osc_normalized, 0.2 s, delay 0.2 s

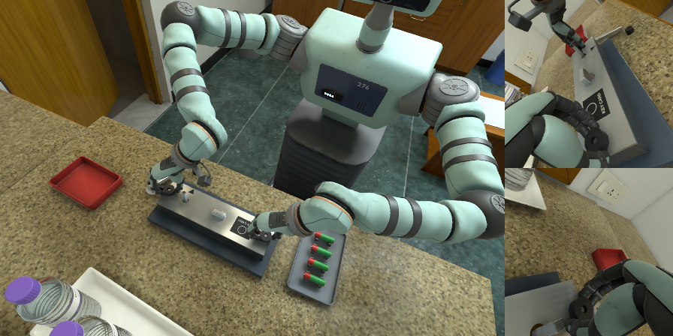R 626 -255 80, -1 0 -100, 58 -81 0, 24, tips 13 21 104, 20 58 105, 5 58 105. L 598 7 80, 0 1 -100, -41 91 1, 24, tips 13 -22 104, 20 -59 105, 6 -58 105. Base. Camera 852 72 646, -56 -27 -79, -52 85 8

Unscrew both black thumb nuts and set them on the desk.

[-0.002, -0.005, -0.001, -0.005, 0.004, 0.698, 0.84, -0.002, 0.008, -0.001, 0.000, -0.009, -0.003, 0.000, -0.013, 0.000, 0.003, -0.001, 0.000, -0.007, 0.004, 0.696, 0.85, 0.003, -0.013, -0.007, 0.001, 0.010, -0.005, 0.005, 0.014, -0.007, 0.000, 0.000, 0.000]
